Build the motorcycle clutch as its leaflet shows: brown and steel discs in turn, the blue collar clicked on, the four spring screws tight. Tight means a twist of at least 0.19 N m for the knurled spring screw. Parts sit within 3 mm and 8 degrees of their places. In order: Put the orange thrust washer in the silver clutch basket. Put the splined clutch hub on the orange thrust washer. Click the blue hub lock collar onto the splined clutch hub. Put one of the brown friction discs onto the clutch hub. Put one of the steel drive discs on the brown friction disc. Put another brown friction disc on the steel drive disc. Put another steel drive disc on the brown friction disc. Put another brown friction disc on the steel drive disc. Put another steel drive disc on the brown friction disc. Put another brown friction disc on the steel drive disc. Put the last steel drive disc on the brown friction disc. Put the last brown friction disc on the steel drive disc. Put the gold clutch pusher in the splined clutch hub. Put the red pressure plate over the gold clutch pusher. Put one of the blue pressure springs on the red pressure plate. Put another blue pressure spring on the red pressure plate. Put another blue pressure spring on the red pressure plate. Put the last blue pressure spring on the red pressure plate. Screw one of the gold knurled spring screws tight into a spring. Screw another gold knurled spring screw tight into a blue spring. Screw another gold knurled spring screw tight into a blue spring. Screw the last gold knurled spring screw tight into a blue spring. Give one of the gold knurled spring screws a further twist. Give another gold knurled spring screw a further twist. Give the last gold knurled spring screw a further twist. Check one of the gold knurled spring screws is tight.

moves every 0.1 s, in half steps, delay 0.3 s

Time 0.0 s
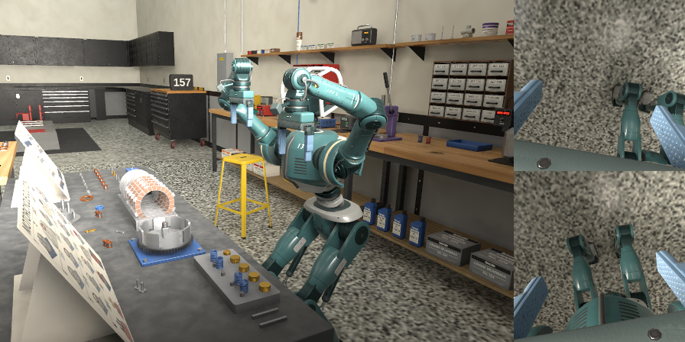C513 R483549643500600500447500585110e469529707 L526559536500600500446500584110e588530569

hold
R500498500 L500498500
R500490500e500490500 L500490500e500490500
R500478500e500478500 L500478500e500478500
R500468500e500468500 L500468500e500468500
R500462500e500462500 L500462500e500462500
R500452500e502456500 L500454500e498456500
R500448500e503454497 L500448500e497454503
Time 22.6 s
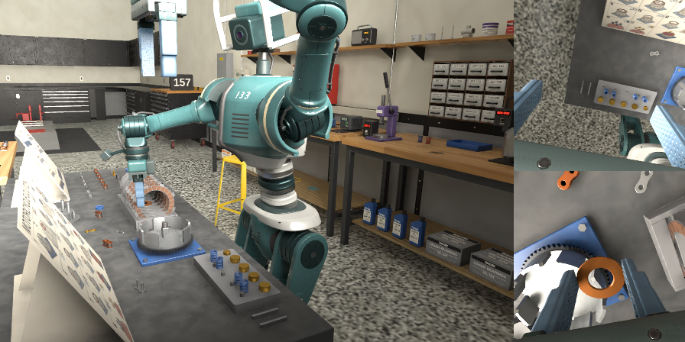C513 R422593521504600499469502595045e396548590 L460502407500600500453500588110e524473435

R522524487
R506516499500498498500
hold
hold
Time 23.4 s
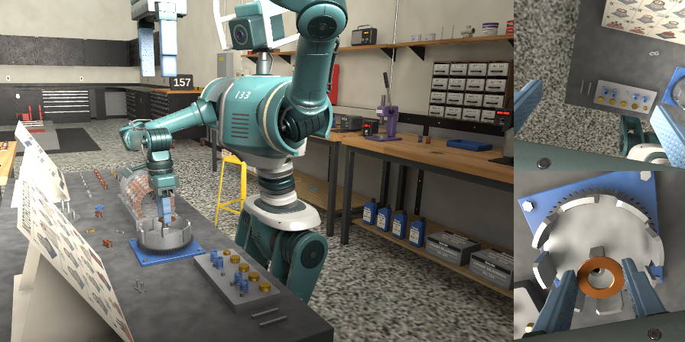C513 R436599511505600499454503589045e399551578 L460502407500600500453500588110e524473435

hold
hold
hold
R500506500
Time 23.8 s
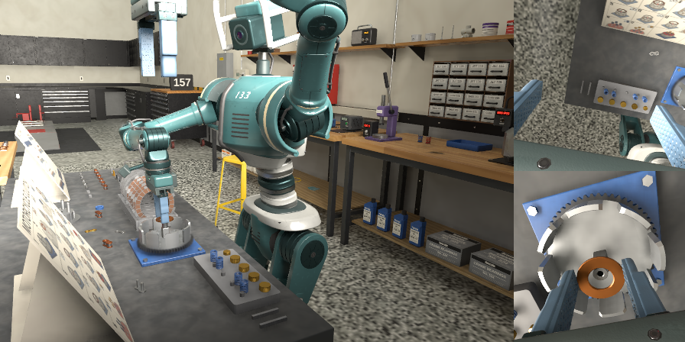C513 R434598510505600499454503589045e399551577 L460502407500600500453500588110e524473435

R500510500
R500518500
R500526500
R500528500
R500526500
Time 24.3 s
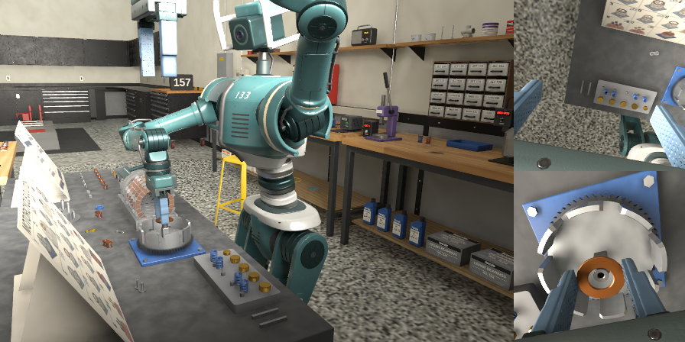C513 R434599510505600499454503589045e399552578 L460502407500600500453500588110e524473435

R500528500
R500532498
R500528498
R502520500
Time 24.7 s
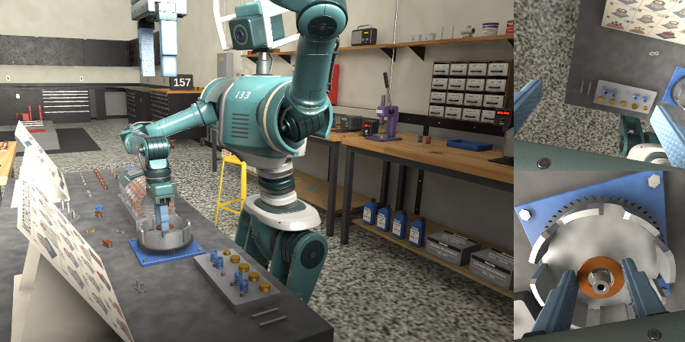C513 R435605510505600499454503589045e400555578 L460502407500600500453500588110e524473435

R500510500
hold
hold
R500500500500500500514
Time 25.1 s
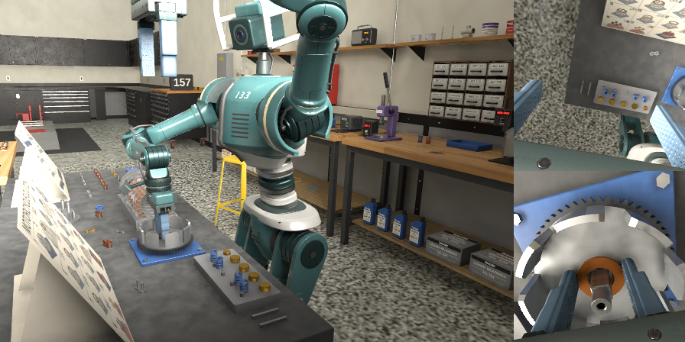C513 R435611510505600499454503589045e401557579 L460502407500600500453500588110e524473435

R500500500500500500511
hold
hold
hold
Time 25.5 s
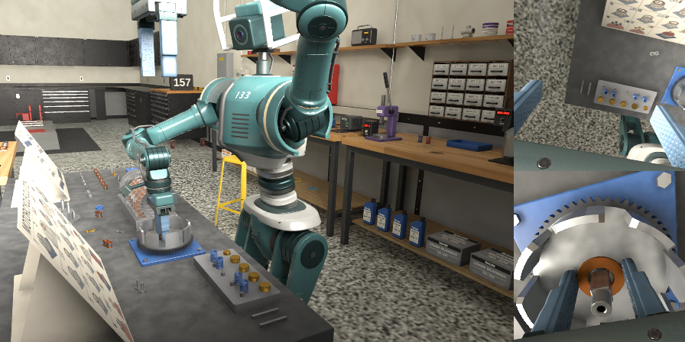C513 R435611510505600499454503589054e401557579 L460502407500600500453500588110e524473435

hold
R500488500
R500472500
R500454500
R495444505500502500536
R467454520500504500500
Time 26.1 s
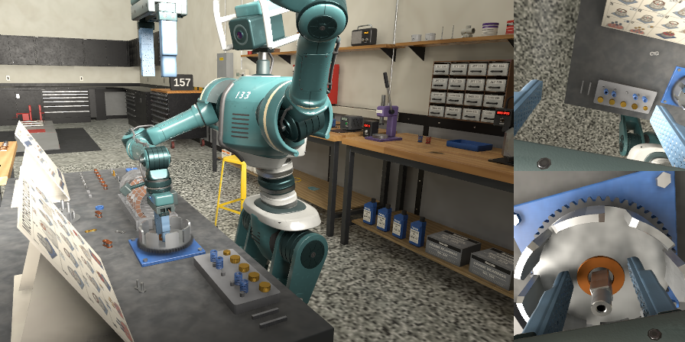C513 R435609510505600499454503589056e401556578 L460502407500600500453500588110e524473435

R436472537500506500500
R413486550500508500500e482474576
R400490557500512502500
R395494560500514502500
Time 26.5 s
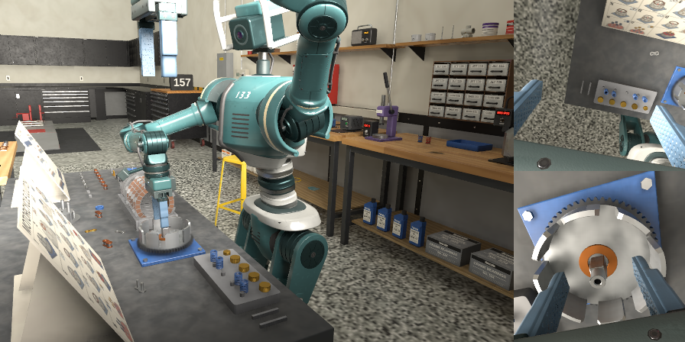C513 R430599512504600499456503590074e398551584 L460502407500600500453500588110e524473435

R394496558500514502500
R394498558502514502500
R394498558502514502500
R394498558500514502500
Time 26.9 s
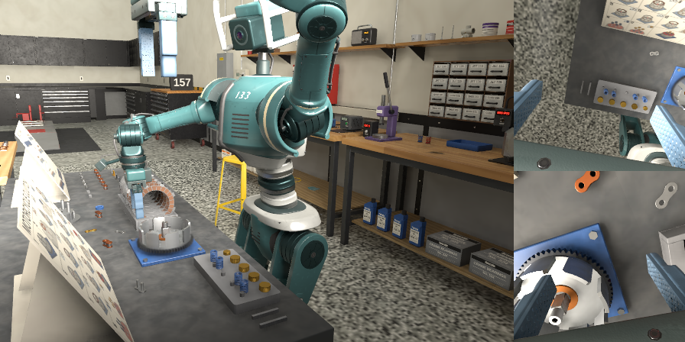C513 R406597526503600498465503594092e396546602 L460502407500600500453500588110e524473435

R396500558500514502500e506482544
R394502558500516502500e506484536
R394502557500516502500e503484524
R394504558500514502500
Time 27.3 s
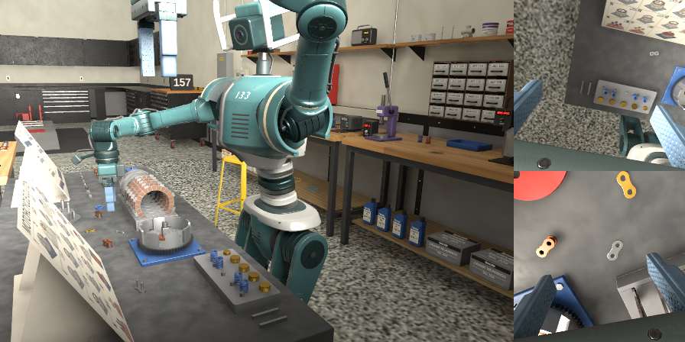C513 R384597539503600499475502597092e398543613 L460502407500600500453500588110e524473435

R394504557500514502500
R394506557500514502500
R396506556500512502500
R405508550500510502500
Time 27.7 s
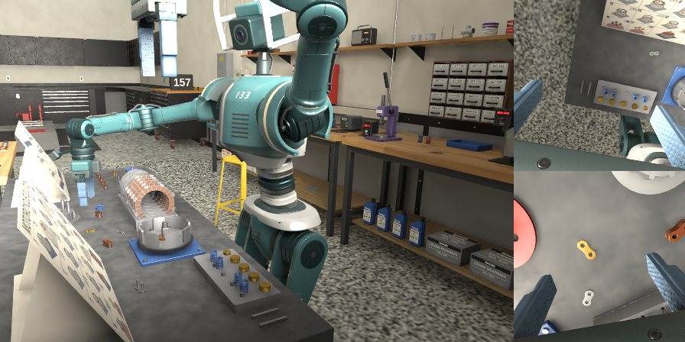C513 R364598550502600499485502599092e398541617 L460502407500600500453500588110e524473435

R419510541500508502500
R448514526
R477518509501502504500
R494512501
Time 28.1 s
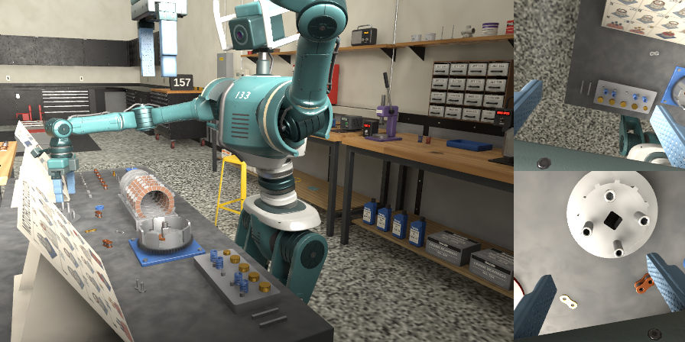C513 R343599561502600499493501600092e397540612 L460502407500600500453500588110e524473435

hold
R500500498500500500500
hold
hold
